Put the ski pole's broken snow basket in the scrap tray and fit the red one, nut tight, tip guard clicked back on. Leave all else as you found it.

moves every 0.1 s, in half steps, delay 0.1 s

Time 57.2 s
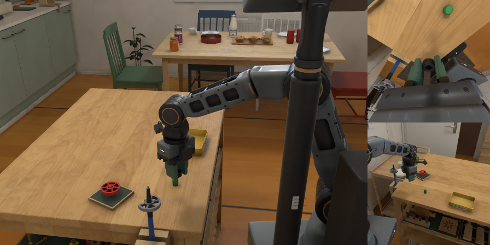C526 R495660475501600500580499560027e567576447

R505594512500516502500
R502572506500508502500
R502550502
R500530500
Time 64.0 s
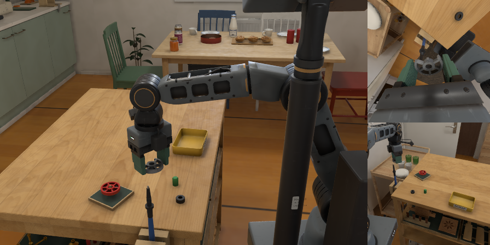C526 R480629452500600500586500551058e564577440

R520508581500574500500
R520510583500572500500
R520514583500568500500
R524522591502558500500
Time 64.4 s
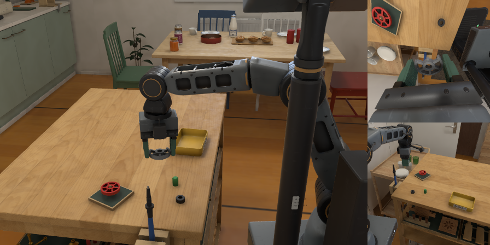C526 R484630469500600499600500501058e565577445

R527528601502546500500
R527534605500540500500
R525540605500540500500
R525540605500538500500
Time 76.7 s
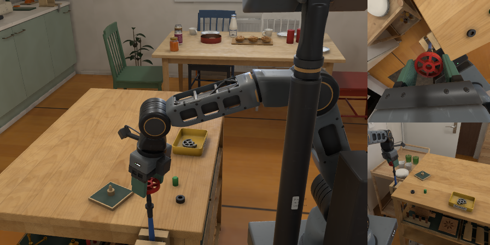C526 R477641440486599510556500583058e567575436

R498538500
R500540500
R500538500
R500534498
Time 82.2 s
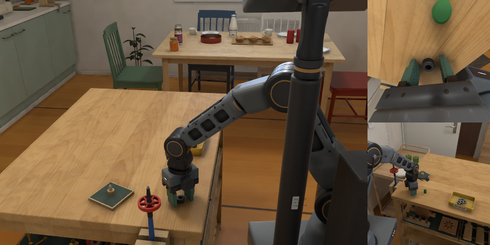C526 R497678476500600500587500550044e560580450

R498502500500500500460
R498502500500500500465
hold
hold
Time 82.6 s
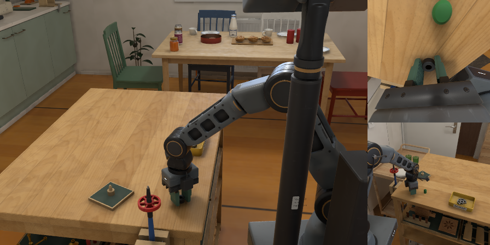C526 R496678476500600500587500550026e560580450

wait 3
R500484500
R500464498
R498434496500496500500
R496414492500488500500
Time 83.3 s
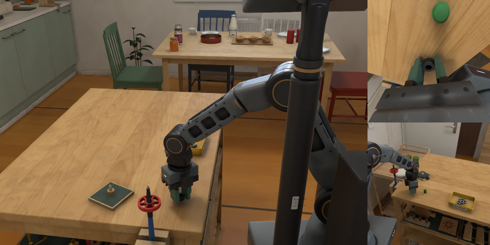C526 R496673476500600500587500550026e563578449

R493402484500480500500
R489400477500472500500
R487400475500468498500
R485402471500466498500
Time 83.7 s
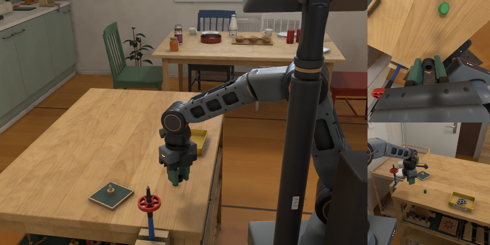C526 R494652472499600500577501563026e570575445

R480410461500466500500
R474422451500464500500
R465442434500466500500
R458460420500468500500
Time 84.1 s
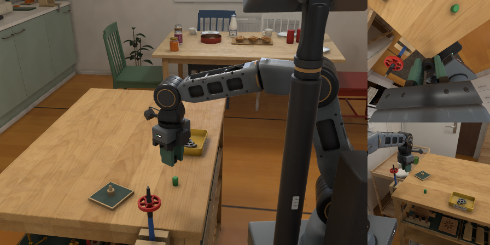C526 R489632462500600500556500583026e571574442

R452482410500470500500
R450496408500472500500
R458510422500478500500
R469518440498482500500
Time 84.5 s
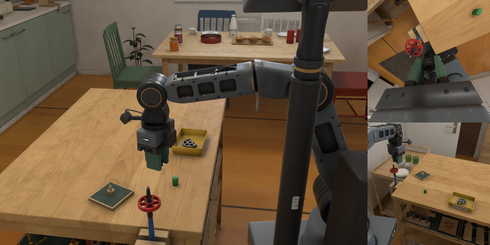C526 R479630444500600501539499592026e564577438

R482526467
R493528486
R498520496
hold
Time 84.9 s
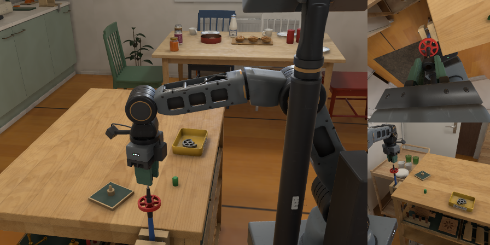C526 R477634439500600500535500594026e562578437

hold
R500512502
R500520502
R500526500
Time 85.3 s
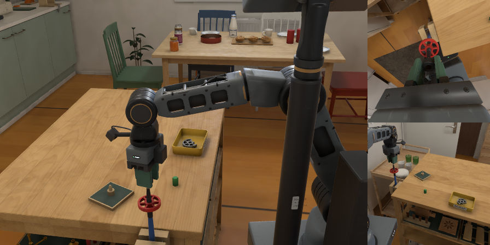C526 R477635439500600500535500593026e561578437

R500528500
R500532500
R500532500
R500530500
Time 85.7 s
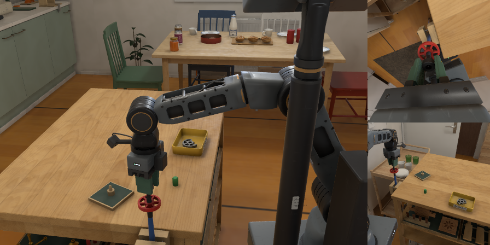C526 R477641439500600500536500593026e560578437

R500528498
R500524500
R500518500
R500514500
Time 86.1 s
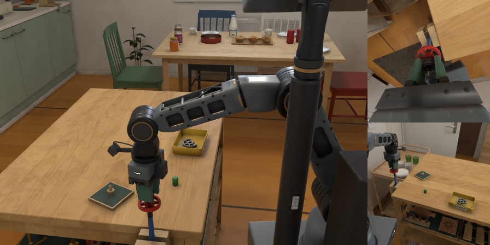C526 R477646439500600500535500593026e560579437

R500514500
hold
hold
R500508500500546500500
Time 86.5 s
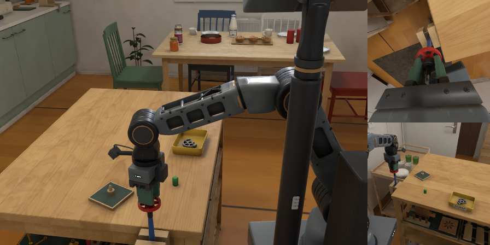C526 R477647439500600500535500593026e559579437

R500508500500592500500
R500508502500614500500
R500508502500618500500
R500508502498618500500
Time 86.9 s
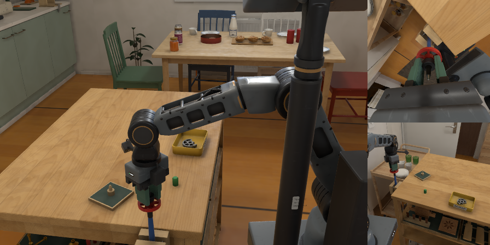C526 R477647439500600500583500556026e559579437

R500508502498618500500
R500508502498618500500
R502508502498618500500
R502508502498618500500
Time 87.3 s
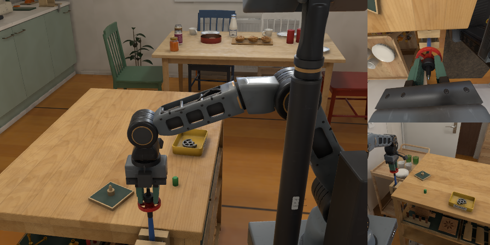C526 R477647439500600500594500466026e559579437

R502508502498618500500
R502508502498618500500
R502508502498618500500
R504508502498618498500
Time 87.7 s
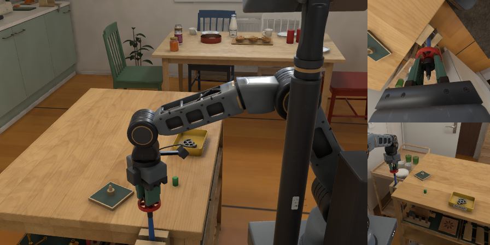C526 R477647439500600500547500412026e559579437

R504508500498618498500
R504508500498618498500
R504506500498616498500
R504506500498618500500
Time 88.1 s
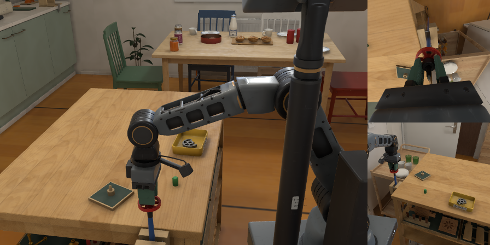C526 R477647439499600500466500406026e559579437

R502506500498618500500
R502506500498618500500
R502506500496618500500
R502506498496618500500
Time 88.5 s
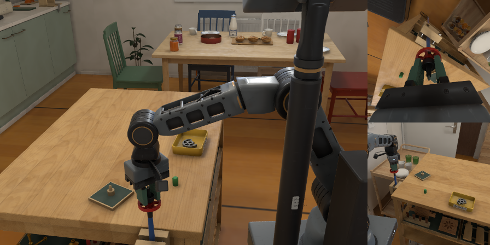C526 R477647439500600501407500462026e559579437

R502506498498616500500
R502506498498618502500
R500506498498618502500
R500506500498618502500
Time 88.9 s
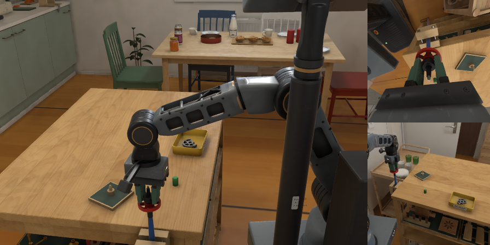C526 R477647439500600500410500543026e559579437

R500506500498612500510
R500506500498594500500
R500506500500570500500
R500506500500540500500
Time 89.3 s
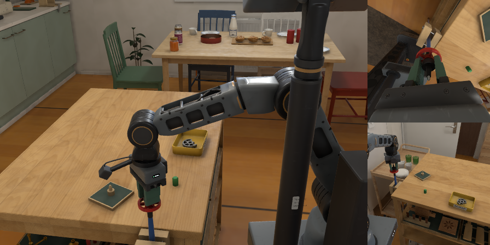C526 R477648439500600500461500592033e559579437

hold
hold
hold
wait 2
R500502498500454500500
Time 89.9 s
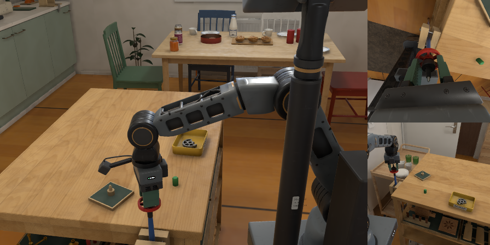C526 R477648439500600500472500596036e559579437

R500502498500408500500
R500502500500386500500
R500502500500384500500
R500502500502384500500
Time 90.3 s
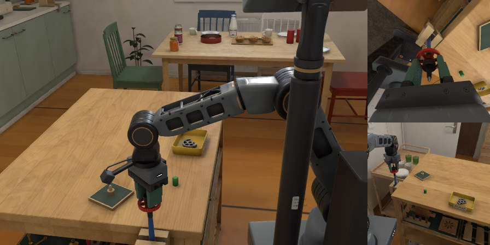C526 R477648439500600500421500561036e559579437

R500502500502384500500
R500502500500382500500
R500502500500384500500
R500502500500384500500
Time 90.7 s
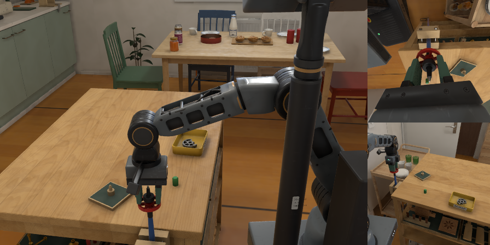C526 R477648439500600500404500472036e559579437

R500502500502384500500
R500502500502384500500
R500502500500384500500
R500502500500384500500
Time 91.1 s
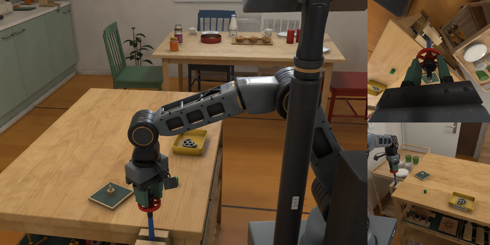C526 R477648439500600500447500415036e559579437

R500502500502384500500
R500502498502384500500
R500502498502384500500
R500502500502384500500
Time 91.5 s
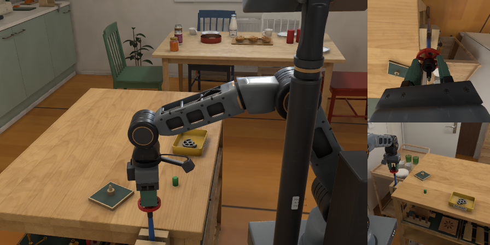C526 R477647439500600500527500404036e559579437

R500502500502384500500
R500502500502382498500
R500502500502382498500
R500502500500384500500
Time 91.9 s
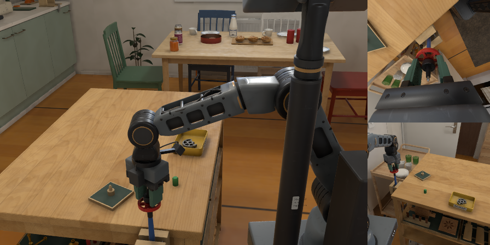C526 R477647439500600500590500456036e559579437

R500502500500386500500
R500502500500384500500
R498502500502384500500
R500502500502384500500
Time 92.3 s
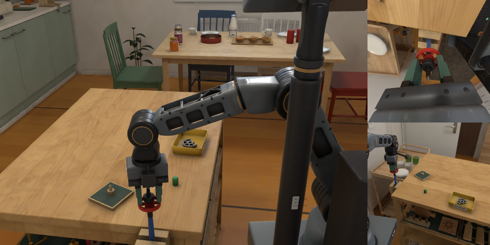C526 R477647439500600500589500546036e559579437

R500502500502388500464
R500502500500406500500
R500502500500432500500
R500502500500462500500
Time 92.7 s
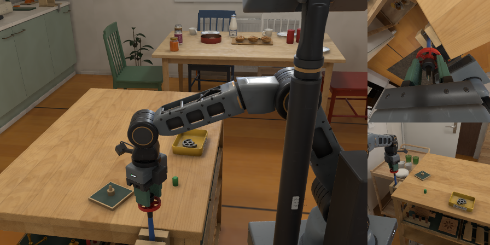C526 R477647439500600500541500591027e559579437

hold
hold
hold
hold
hold
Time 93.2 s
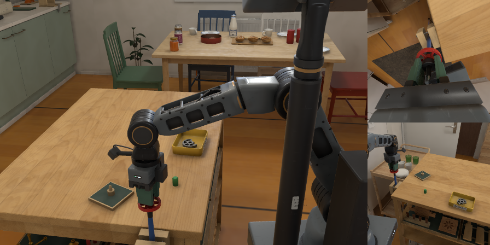C526 R477647439500600500535500594026e559579437

R500504500500546500500
R500504500500592500500
R500504500498614500500
R500504500498616500500
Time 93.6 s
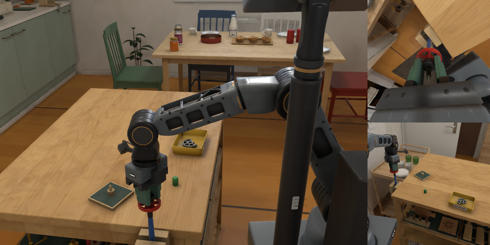C526 R477647439500600500583500555027e559579437

R500504500498616500500
R500504500498616500500
R500504500498618500500
R500504500498616502500
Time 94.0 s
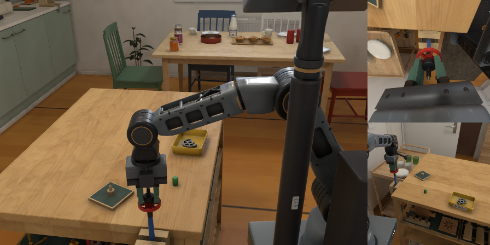C526 R477647439501600500597499475026e559579437

R500504500500616502500
R500504500500616500500
R500504500498616500500
R500504500498616502500
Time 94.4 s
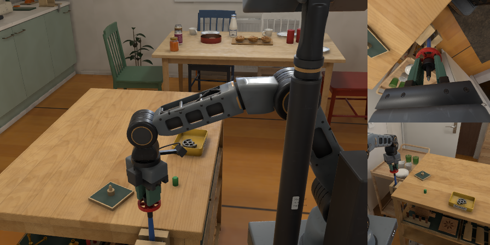C526 R477647439501600500556500417026e559579437

R500504500500618500500
R500504500498616500500
R500504500498616500500
R500504500498616500500
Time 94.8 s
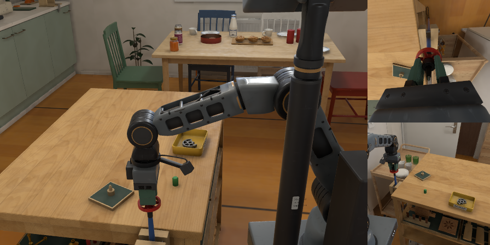C526 R477647439500600500476500403026e559579437

R500504500498616500500
R500504500498616500500
R500504500498616502500
R500504500498616502500
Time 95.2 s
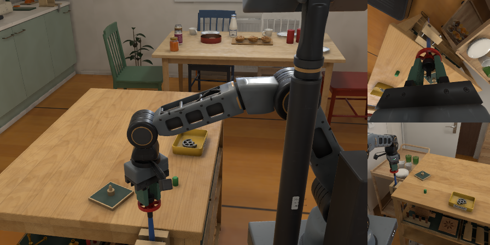C526 R477647439500600500412500453026e559579437

R500504500498618502500
R500504500498618502500
R500504500498616502500
R500504500498616502500
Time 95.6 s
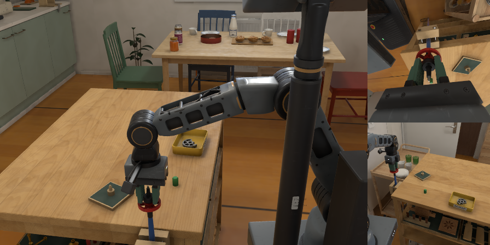C526 R477647439500600500406500534026e559579437

R500504500498616502500
R500504500500612502510
R500504500500594500500
R500502500500570500500
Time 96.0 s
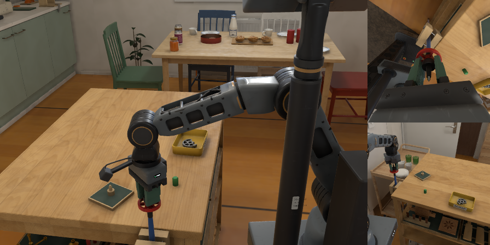C526 R477648439500600500456500590026e559579437

R500502500500538500500
hold
hold
hold
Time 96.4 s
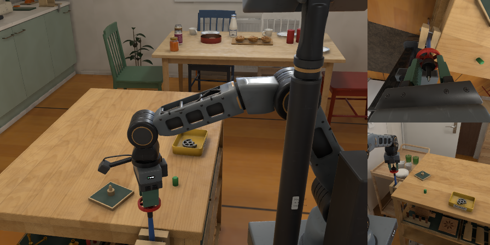C526 R477647439500600500472500596036e559579437

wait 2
R500504500500454500500
R500504500500408500500
R500502500500386500500
R500502500502384500500
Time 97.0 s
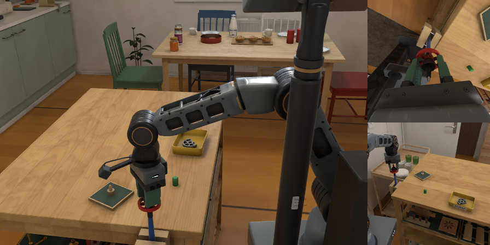C526 R477648439500600500428500569036e559579437

R500502500502382500500
R500502498500384500500
R500502500500384500500
R500502500500384500500
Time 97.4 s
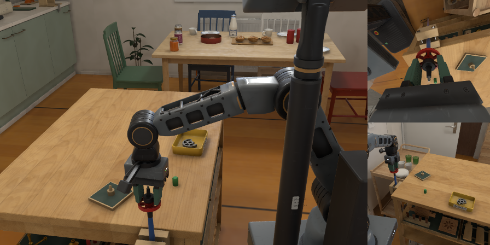C526 R477648439500600500400500503036e559579437

R500504500502384500500
R500504500502384500500
R500502500502384500500
R500502500500384500500
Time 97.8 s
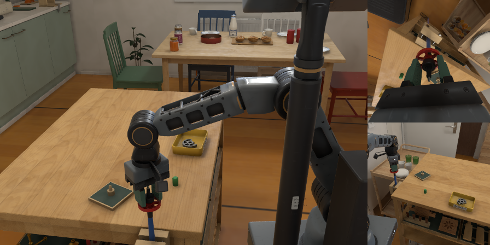C526 R477648439500600500431500428036e559579437

R500502500500384498500
R500502500502384498500
R500502500502382500500
R502502498500382500500
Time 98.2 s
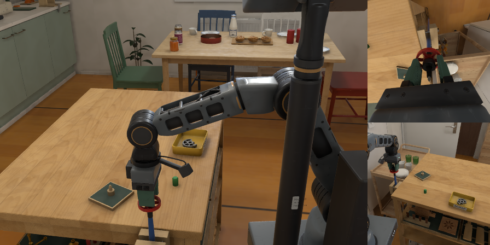C526 R477648439500600500518500402036e559579437

R500504500500386500500
R500504500502386500500
R500502500502384500500
R500502500502382500500
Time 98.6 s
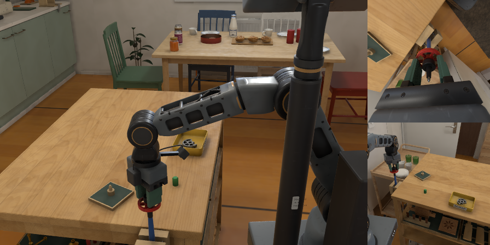C526 R477648439500600500584500446036e559579437

R500502500500384500500
R500502500500384500500
R500502500502384500500
R500502500502384500500
